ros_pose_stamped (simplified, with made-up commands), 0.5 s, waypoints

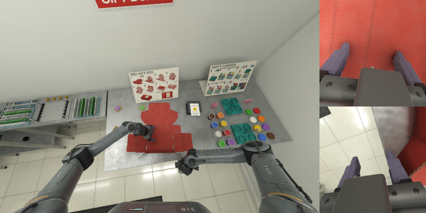R 153 -151 886, 0 0 -100, 100 1 0, 57. L 377 51 880, 1 -48 -88, -100 -1 0, 94. Base. Head 0 66. Camera 220 0 1805, 41 0 -91, 0 -100 0
right_pose: {position: {x: 0.1529, y: -0.1505, z: 0.8858}, orientation: {x: 0.704, y: 0.710, z: -0.001, w: 0.001}}
right_gripper: {position: 0.0573}
left_pose: {position: {x: 0.3766, y: 0.0511, z: 0.8797}, orientation: {x: 0.689, y: -0.682, z: 0.174, w: 0.172}}
left_gripper: {position: 0.0939}
base: {forward: 0.0000, left: 0.0000, turn_left: 0.000}
head: {pan: -0.001, tilt: 1.151}

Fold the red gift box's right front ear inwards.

right_pose: {position: {x: 0.2035, y: -0.1824, z: 0.8792}, orientation: {x: 0.704, y: 0.711, z: 0.000, w: 0.000}}
left_pose: {position: {x: 0.3723, y: 0.0513, z: 0.8678}, orientation: {x: 0.684, y: -0.688, z: 0.170, w: 0.171}}
left_gripper: {position: 0.0940}
base: {forward: -0.0001, left: -0.0001, turn_left: 0.000}
